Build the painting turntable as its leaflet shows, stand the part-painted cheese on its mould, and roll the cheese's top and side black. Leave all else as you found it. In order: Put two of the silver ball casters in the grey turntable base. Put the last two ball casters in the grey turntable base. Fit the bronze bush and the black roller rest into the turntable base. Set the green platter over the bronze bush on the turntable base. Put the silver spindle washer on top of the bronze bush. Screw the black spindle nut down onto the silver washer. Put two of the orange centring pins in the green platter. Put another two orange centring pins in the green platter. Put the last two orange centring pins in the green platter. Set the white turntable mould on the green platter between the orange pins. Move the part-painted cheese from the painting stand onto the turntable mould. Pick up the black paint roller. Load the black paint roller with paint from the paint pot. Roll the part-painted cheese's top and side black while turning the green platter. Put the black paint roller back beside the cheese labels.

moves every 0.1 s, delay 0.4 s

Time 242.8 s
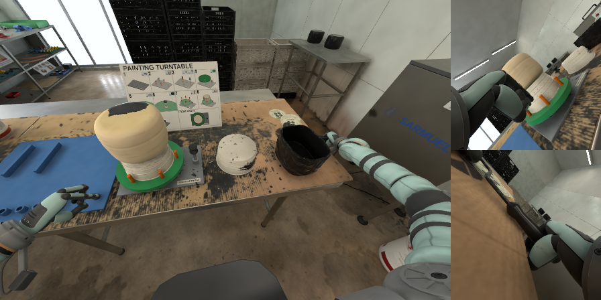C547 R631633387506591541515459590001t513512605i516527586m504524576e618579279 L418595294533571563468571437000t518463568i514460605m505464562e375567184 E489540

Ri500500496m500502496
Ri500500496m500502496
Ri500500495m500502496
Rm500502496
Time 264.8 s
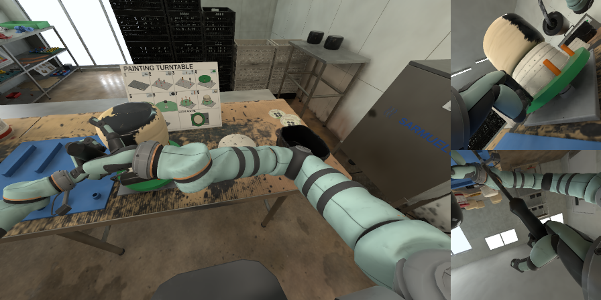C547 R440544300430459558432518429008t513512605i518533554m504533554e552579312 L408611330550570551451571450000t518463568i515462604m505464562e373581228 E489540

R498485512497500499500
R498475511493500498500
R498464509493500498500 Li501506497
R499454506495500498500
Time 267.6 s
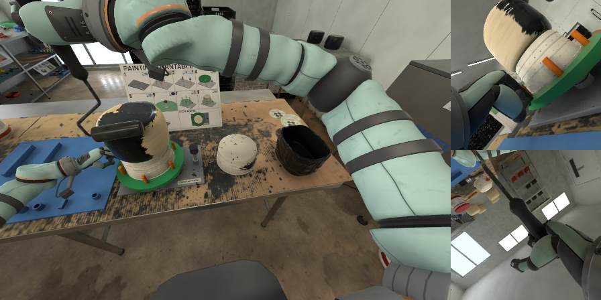C547 R434508324427487567433499426009t513512605i516534555m505533555e552530316 L407611338554571546447571454000t518463567i514460604m505464562e376581239 E489540

R582500538497515501500
R577500550496519502500 Li500505498
R573500559495523502500 L500504499500500500500i501505498
R573501562495526502500
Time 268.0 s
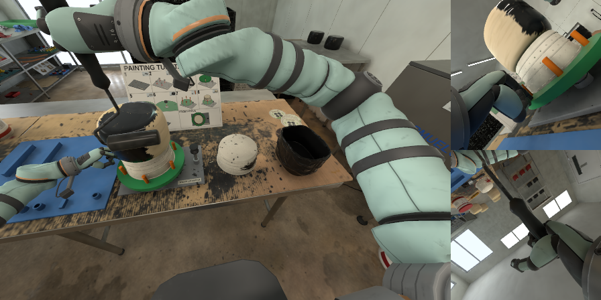C547 R455509322433487573427498432009t513512605i516534555m505533555e575535315 L407611338554570546447571454000t518463567i514460605m505464562e377581239 E489540

R575503559495526502500
R582509545495526502500 Li500505498
R589516529495526502500 Li500504498
R593521516495526503500
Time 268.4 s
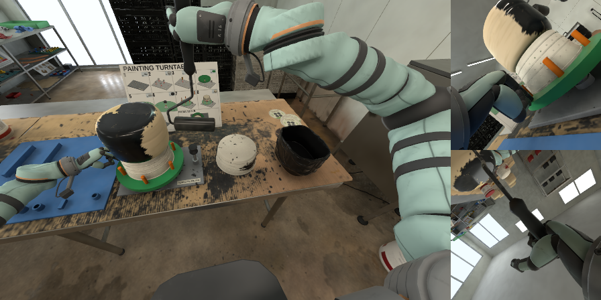C547 R485510341453489588412493452009t513512605i516534555m505533555e594537308 L407611338554571546447571454000t518463567i515461604m505464562e376581239 E489540

R594524509495526503500
R594525505494526502500
R592525503494526502500
R587525501495525502500e501444440
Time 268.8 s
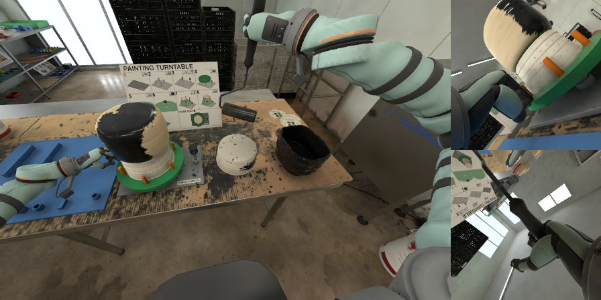C547 R522514361489495599401488489009t513512605i516534555m505533554e614539293 L407611338554570546447571454000t518463568i515461604m505464562e376581239 E489540

R578525499496523501500e491450456
R560525498497518501500
R538526499497511501500
R520517500498506501500 Li500503499
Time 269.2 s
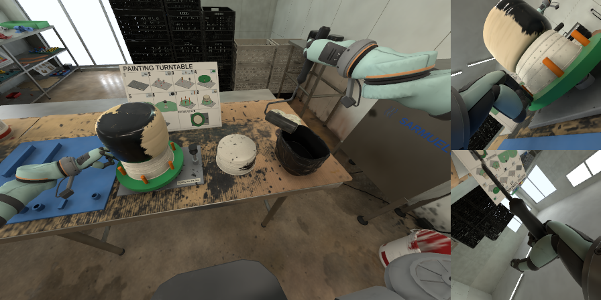C547 R564526364526503596405485527009t513512605i516534555m505533554e627529265 L407611338554570546447571454000t518463568i515461604m505464562e375581239 E489540

R507506499
hold
R499498499 Li500503498
hold
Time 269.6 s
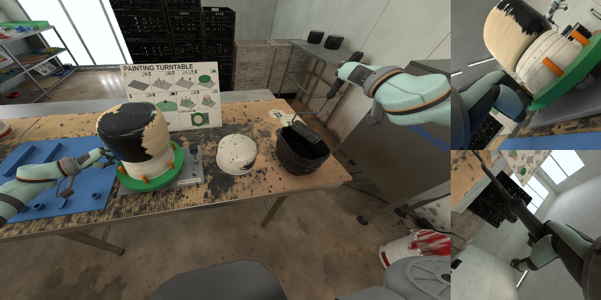C547 R591539363550508587415485550009t513512605i516534555m505533554e625516253 L407611338554570546447571454000t518463568i515461604m505464562e376581239 E489540

hold
Li500503499
hold
R499498499
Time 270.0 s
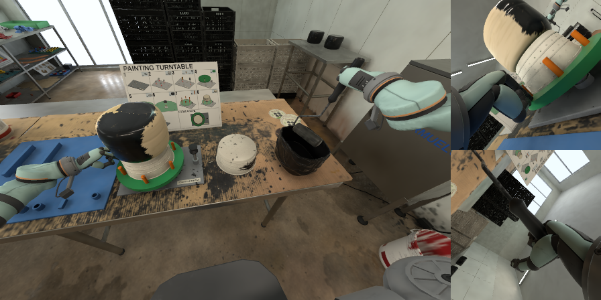C547 R592539363551508586416485551009t513512605i516534555m505533554e625516253 L407611338554570546447571454000t518463568i514460604m505464562e376581239 E489540

R499497499 Li500503498
Li500503498
Li500503498
Li500502499
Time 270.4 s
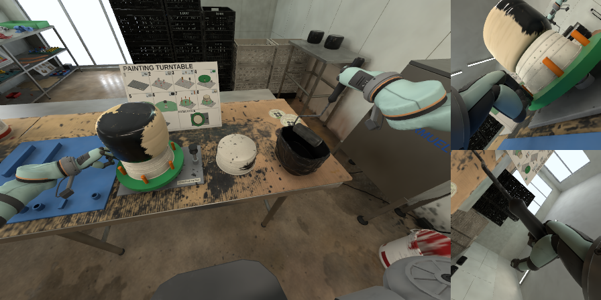C547 R592539363551508586416485552009t513512605i516534555m505533554e625516253 L407611338554570546447571454000t518463568i515460604m505464562e376581239 E489540

Li500501499
R499515499 L500503500
R500545499499501499500 L500501500i500500499
R501559500499502499500 L499499500i499500499
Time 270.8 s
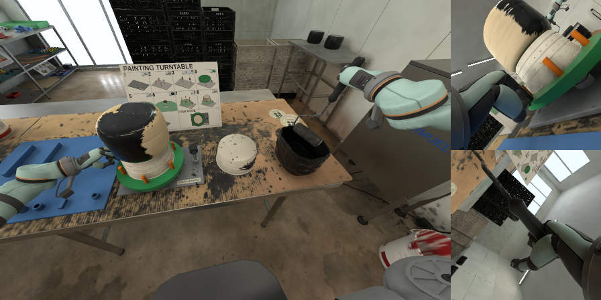C547 R592539363551508586416485552009t513512605i516534555m505533554e625516253 L407611338554570546447571454000t518463567i515461604m505464562e376581239 E489540

R501553500 L499497500i499499500
R500536499 L499495499
R499520497 L498493499
R499510497 L497491497
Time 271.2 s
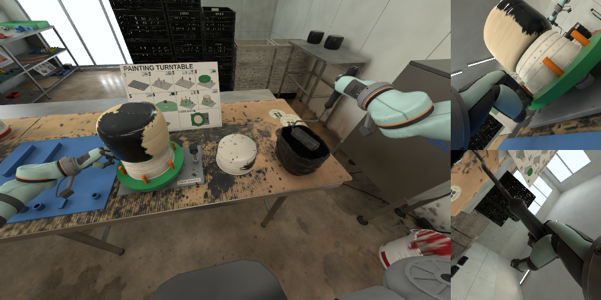C547 R592548363551508585416486552009t513512605i516534555m505533554e627520256 L407611338554571546447571454000t518463567i515460604m505464562e376581239 E489540

R500503498 L497490496i500499501
R501500499 L498492494500498500500
L500495490500497500500
R500499499 L500497485500496500500
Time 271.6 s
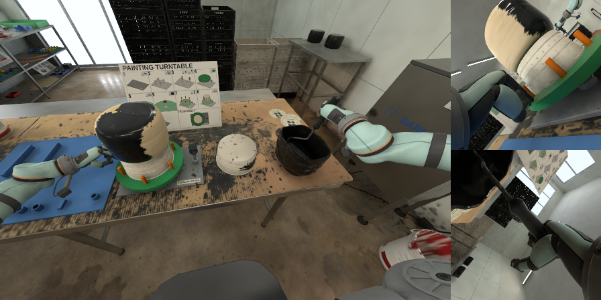C547 R592566362552508585416486553009t513512605i516534555m505533554e629530261 L406609338554571546447571454000t518463568i515461604m505464562e375579238 E489540

L500497483500496500500
R500499498 L501498481500495500500
L504499479500495500500
L507498478501494500500
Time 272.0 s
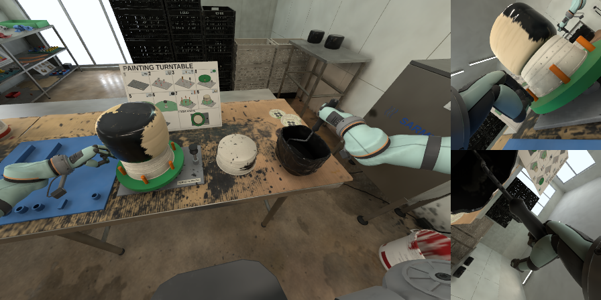C547 R593567363552509585416486553009t513512605i516534555m505533554e629530261 L405606335552571547448570452000t518463568i515461604m505464562e374578235 E489540

L508498478501494499500
L510499479500494499500
R500498499 L512499479500494500500
R500495499 L514499480500494500500
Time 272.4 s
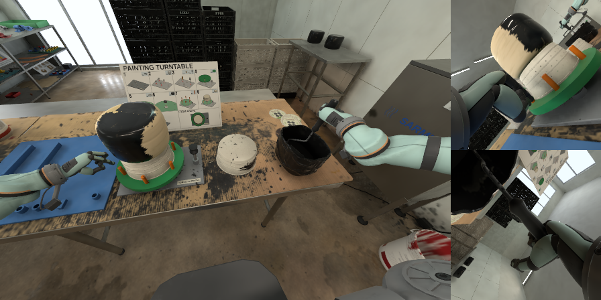C547 R593567363552509585416486553009t513512605i516534555m505533554e629530261 L406606327548571552452570448000t518463567i515460604m505464562e371576221 E489540

R500490499 L515499482500494500500
R500488498 L515499483500495500500
R500489499 L516499485500495500500
R500491499 L516499488500495499500
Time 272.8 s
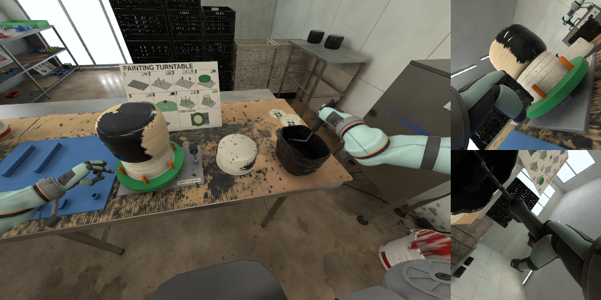C547 R593567363552509585416486553009t513512605i516534555m505533554e629530261 L411606318542571556457570443000t518463567i515460604m505464562e371575210 E489540

R501492499 L514499490500495499500
R500492499 L512500493501497500500
R500492499 L509503498501498500500
R500492499 L506506501500499500500
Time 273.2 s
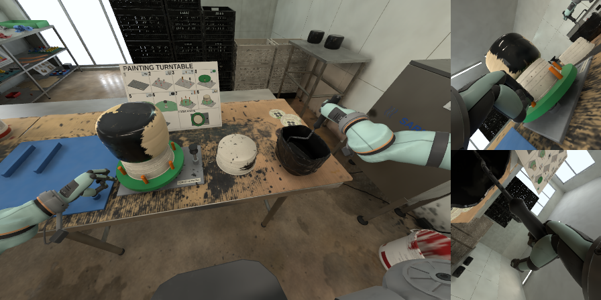C547 R592564363552509585416486553009t513512605i516534555m505533554e629528260 L416606312538571559462570440000t518463567i515460604m505464562e371575205 E489540

R500492499 L503506501
R500492499 L501506501
R500492498 L501505501
R500492498 L501504500
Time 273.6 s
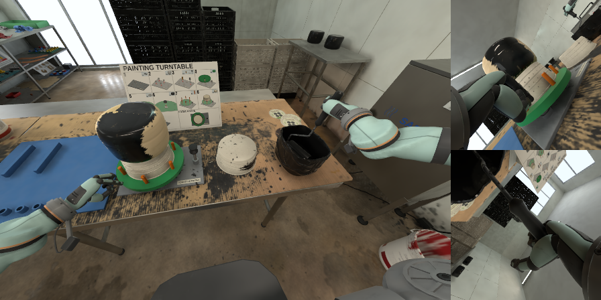C547 R592561363553509585416486553009t513512605i516534555m505533554e628526260 L421607310535571562466571438000t518463567i515460604m505464562e373578202 E489540

R500491499 L500504500
R500491499 L500503500
R500492499 L500503500i499500500
R500492500
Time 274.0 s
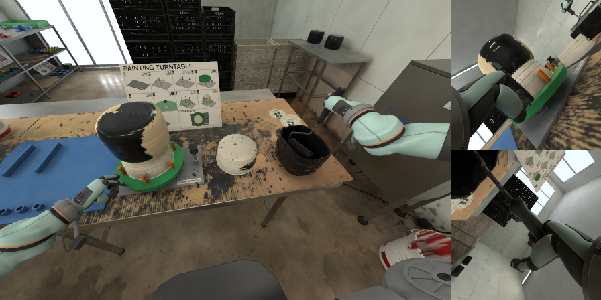C547 R592558363553509585416486553009t513512605i516534555m505533554e628524258 L423610311535571562466571438000t518463567i515460604m505464562e373581203 E489540

R500492500 L500503501i500501500
R500493500 L497503503500501500500i500502499
R499493500 L491503505500503500500i500503499
R499492500 L486503510499504500500
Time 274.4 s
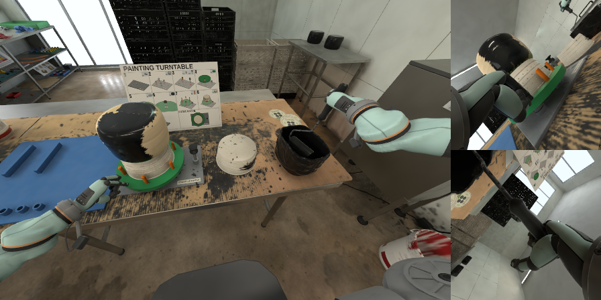C547 R592555363553509585416486553009t513512605i516534555m505533554e627523258 L423611311535571562466571438000t518463567i514458605m505464562e374582204 E489540

R499492500 L482503514499505500500
R499492501 L481503516500506500500i500502499e499501516
R498491501 L482503517500507500500e500503519
R499491500 L484503517500506501500
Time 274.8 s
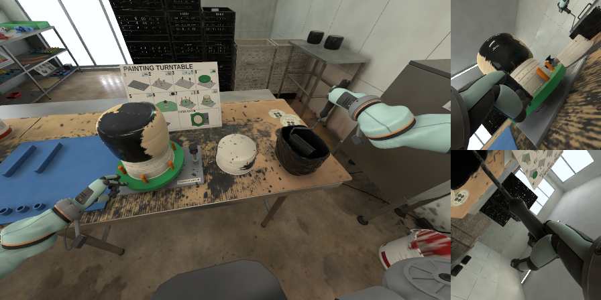C547 R592552363552509585416486553009t513512605i516534555m505533554e627522258 L421611312536570561464571439000t518463567i514459605m505464562e373582205 E489540

R500492500 L488504516500505501500
R500494500 L492503511499504501500
R499496500 L496504506
hold
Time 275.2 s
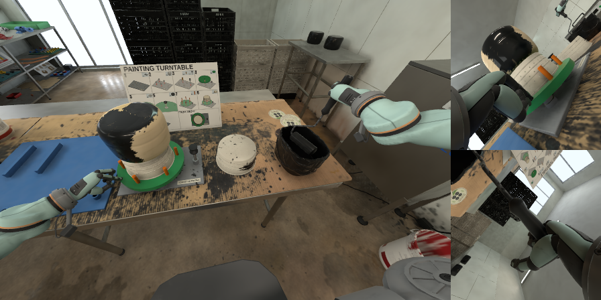C547 R592549363553509585416486553009t513512605i516534555m505533554e627520256 L413611319543570557458571444000t518463567i515460604m505464562e372581214 E489540

L500504501500499500500
L500504500
hold
Li500499500
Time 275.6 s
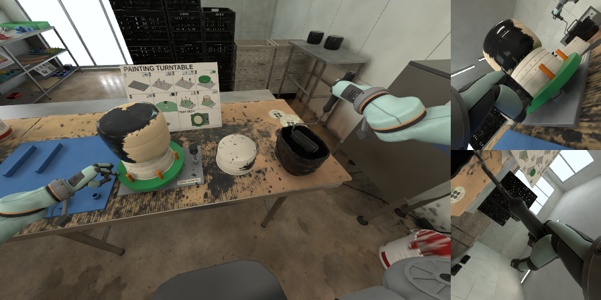C547 R592547363553509585416486553009t513512605i516534555m505533554e626520256 L411611322545571554455571445000t518463567i515461604m505464562e372580218 E489540

hold
hold
R496476499
R488455499501499500500
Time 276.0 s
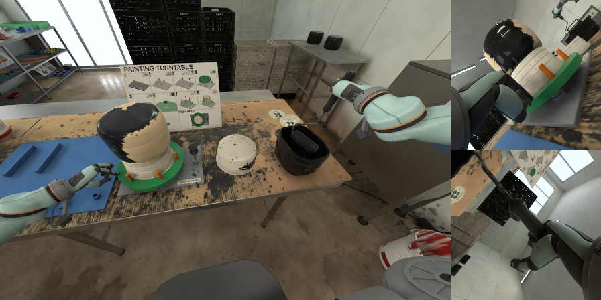C547 R592547363553509585416486553009t513512605i516534555m505533554e626520256 L411611322545571555455571445000t518463567i515461604m505464562e372581217 E489540

R456453500502489499500
R424459501504479498500
R410465501505475498500e504555555 Li499499500
R405469500506473498500 Li499499500
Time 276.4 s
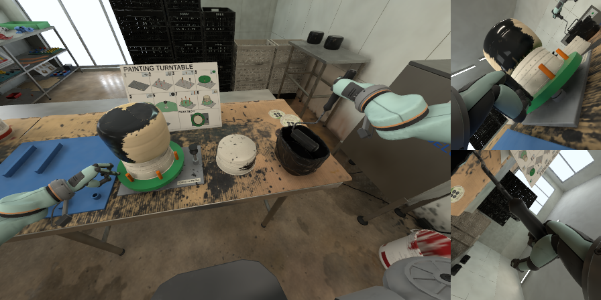C547 R592544363553508585417486553009t513512605i516534555m505533554e626518255 L410611322545571555455571445000t518463567i515460604m505464562e372581217 E489540

R399470498506472498500
R397470494506472498500
R398472485506472498500
R401477474506472498500
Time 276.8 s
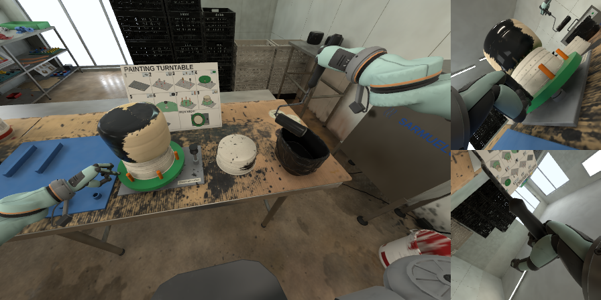C547 R564526364531504595406486531009t513512605i516534555m505533554e627530267 L411611323545570555455571445000t518463567i514460605m505464562e372581218 E489540

R407486457506471497500
R414493443505471497500 Li499498500
R418497435505471498500
R419498436505472498500
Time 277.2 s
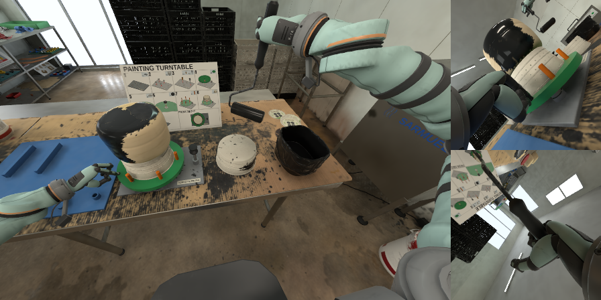C547 R514512359486494599402489485009t513512605i516534555m505533554e605540301 L411611322545571555455571445000t518463567i514460605m505464562e372580217 E489540

R417499449504478498500
R416499463503484499500
R425500474502489499500
R440500485502492499500
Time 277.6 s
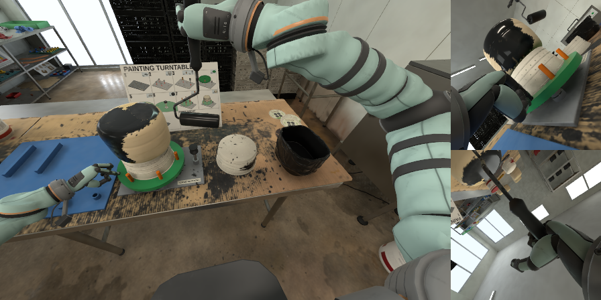C547 R480509338451489587413494451009t513512605i516534555m505533554e589538311 L411611322545571555455571445000t518463567i514459605m505464562e372581217 E489540

R462499509 Li500498500
R483501526502498500500
R501511499510499502500
R512522464518500505500
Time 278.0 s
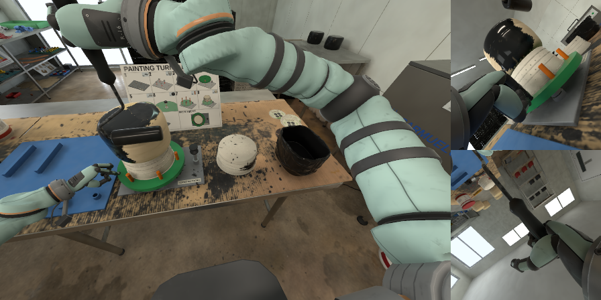C547 R441508320430486570429499429009t513512605i516534555m505533554e554535317 L411611322545570555456571445000t518463567i514458605m505464562e373581217 E489540

R512532462516501505500 Li499498500
R507540477510501504500 L501503501
R503547489507500502500
R502549494506500502500 Li499498500
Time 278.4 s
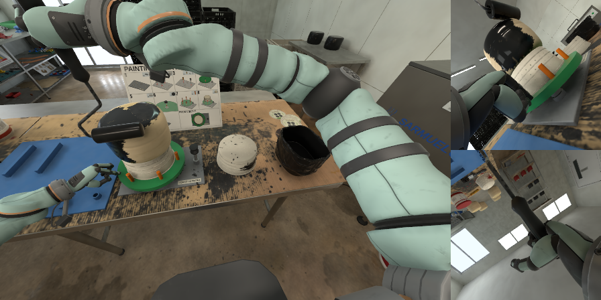C547 R434510323428481567431503427009t513512605i516534555m505533555e551536317 L411611322545570555456571445000t518463567i514458605m505464562e373581217 E489540

R503542493508500502500
R504532490509500503500 Li499497500
R505521485506500502500 Li499497500
R506513480 L500503503500501500500i499497500
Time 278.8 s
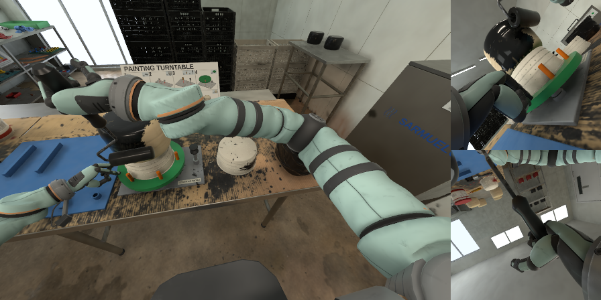C547 R437527311430467563430512429009t513512605i516534555m505533555e551560317 L411611322545570555456571445000t518463567i514458605m505464562e373581217 E489540

R506508480 L496503513500504500500
R505505484 L492503524500507500500i499497500
R502502494 L491503533499509501500
R500498504 L494503536499510501500
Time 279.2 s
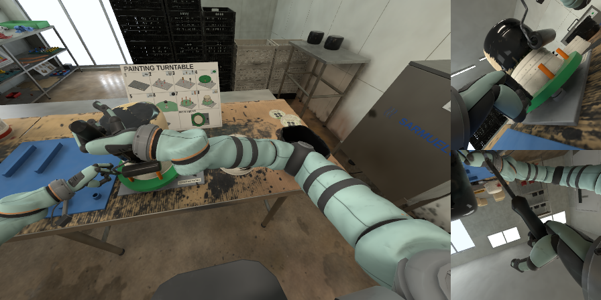C547 R439541306431459560430517431009t513512605i516534555m505533555e552577312 L411611322545570555456571445000t518463567i514458605m505464562e373581217 E489540

R498494513 L499503527499507501500i499497500
R497491518 L502502514500504501500
R497490515 L502502504
R497490512
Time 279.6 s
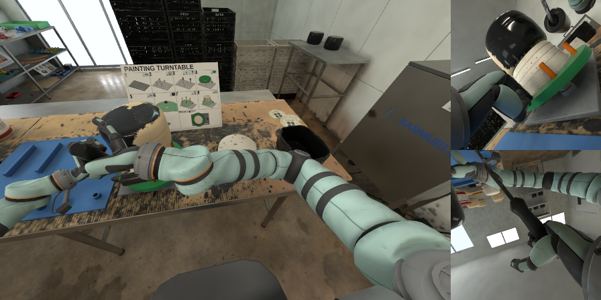C547 R440544300431458559430517431009t513512605i516534555m505533555e552581311 L407611333551570549450571451000t518463567i514457605m505464562e375581235 E489540

R498482511496500499500
R499472510493500498500
R499461508494500498500
R499452506496500498500 Li500499500
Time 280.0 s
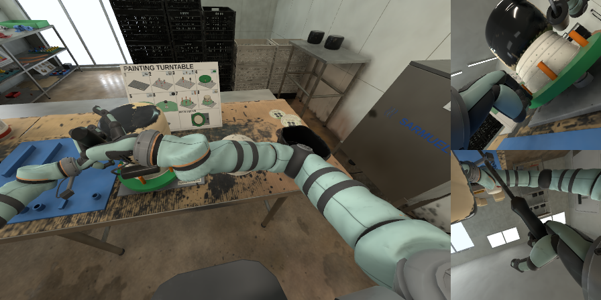C547 R439542306431458559430517431009t513512605i516534555m505533555e552577312 L407611338554570546447571454000t518463567i514457605m505464562e376581239 E489540

R499449508496500499500
R497453515494500498500 Li500500499
R492463534487499496500
R489473548482500495500
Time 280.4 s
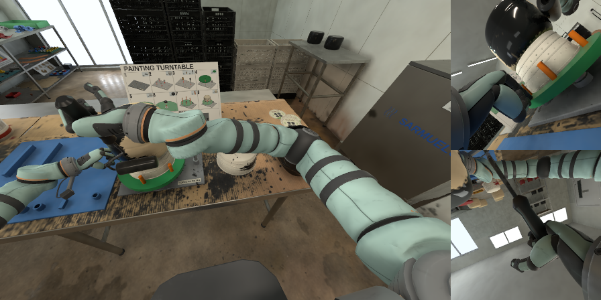C547 R438531310430465562430513429009t513512605i516534555m505533555e551565316 L407611338554570546447571454000t518463567i514456606m505464562e376581239 E489540

R494483535488500497500
R500493513
R501499502500500500500 Li500500499
hold
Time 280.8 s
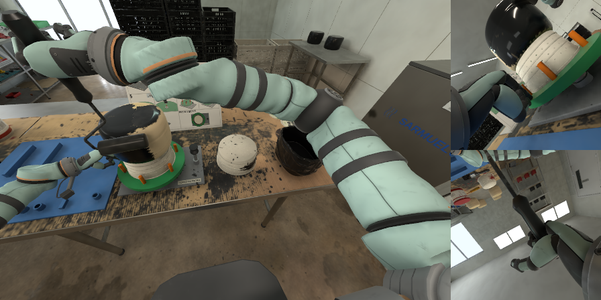C547 R435512319429477566431506428009t513512605i516534555m505533555e551540318 L407611338554570546447571454000t518463567i514457605m505464562e376581239 E489540

Li500500499
Li500500499
R502499498
R504500489e499513503
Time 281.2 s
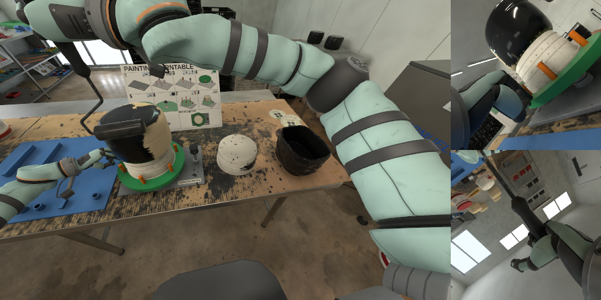C547 R433508328428486568431500428009t513512605i516534555m505533555e551529316 L407611338554570546447571454000t518463567i514457605m505464562e376581239 E489540

R507500479e498515503 L503502502i500501499
R507499478 L504502513499504500500
R506498482 L506503525499508500500
R503501494 L510504533500510501500
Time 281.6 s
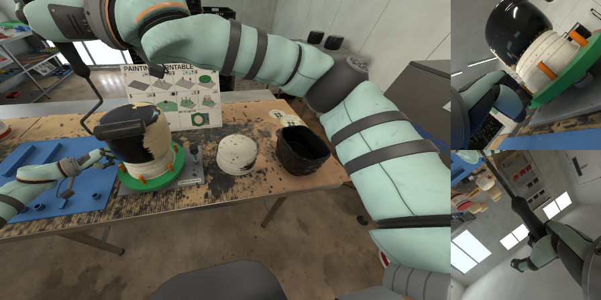C547 R433508327428486568431500428009t513512605i516534555m505533555e552529316 L407611338554570546447571454000t518463567i514457605m505464562e376581239 E489540

R500500505 L515504534500510501500i499498500
R498499515 L514504524499507501500i499497500
R496498519 L510503512499503501500i499497500
R496497516 L505502503500501501500
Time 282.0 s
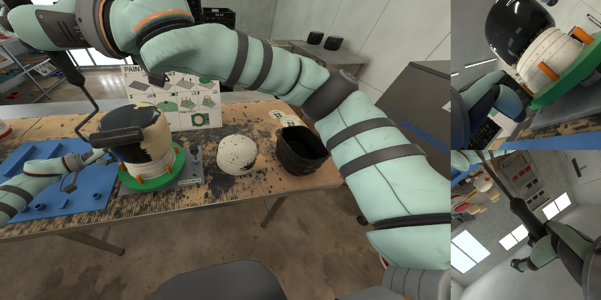C547 R435508319428486568431500428009t513512605i516534555m505533555e552535317 L408611344557570543445571457000t518463567i514460605m505464562e380581248 E489540

R497499507502500500500
R505510480510500502500
R513522457518500505500
R514531462517501506500
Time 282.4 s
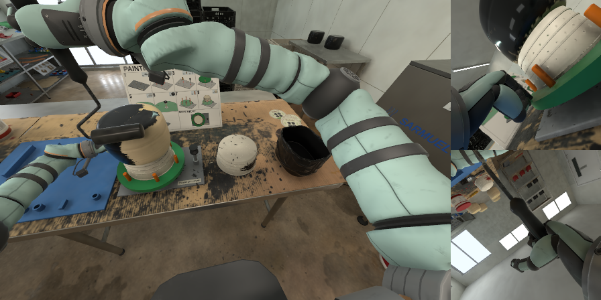C547 R434509325428486568431500427009t513512605i516534555m505533555e551532315 L412611353562570536440571464000t518463567i514457605m505464562e389579264 E489540

R509539478511501504500 Li500501499
R504546489507500502500 Li500501499
R502547493506499502500 Li500501499
R503541493507500503500 Li500501499
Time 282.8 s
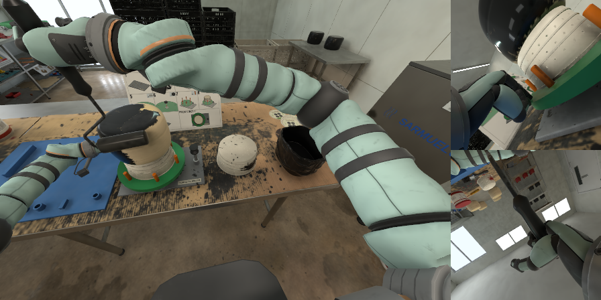C547 R436515315429472565431509428009t513512605i516534555m505533555e551549318 L412612353562570536440571464000t518463567i514456606m505464562e389579264 E489540

R504531491509500503500 Li500501499
R504520486507500502500 Li500501499
R506512481 Li500501499
R507509476 Li500501499
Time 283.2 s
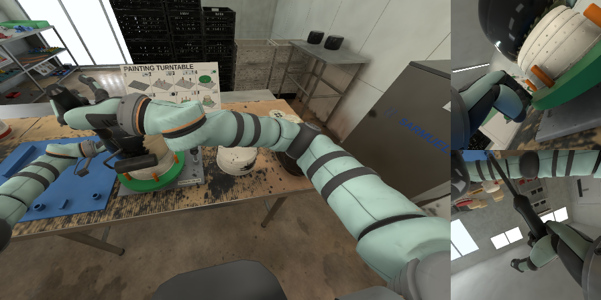C547 R438532310430465562431513429009t513512605i516534555m505533555e551566315 L412611353561570536440571464000t518463567i514456606m505464562e389579264 E489540

R512506476
R537492493499503501500
R563476513497507501500 Li500502499
R574469528495510502500
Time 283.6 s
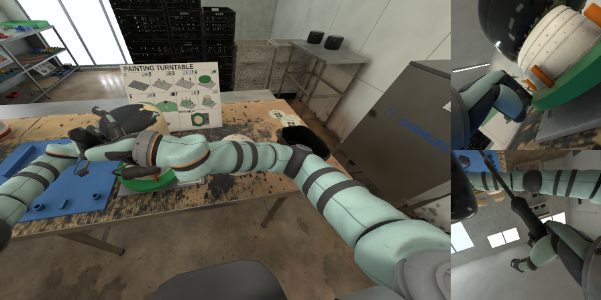C547 R439543304431458559430517431009t513512605i516534555m505533555e552579311 L412611353561570536440571464000t518463567i514457605m505464562e389579264 E489540

R573470538494512503500
R567472552493517504500
R562474566491522505500e550488486 Li500501499
R563476573490524506500e542489484 Li500501499
